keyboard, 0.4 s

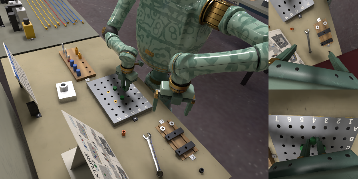R 27 761 800, -1 100 -1, 74 0 -67, 20. L 194 575 500, 1 100 0, 99 -1 -10, 110. Base. Camera 1681, 7 69 72, 99 -10 0

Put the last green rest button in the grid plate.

R> f9 x10
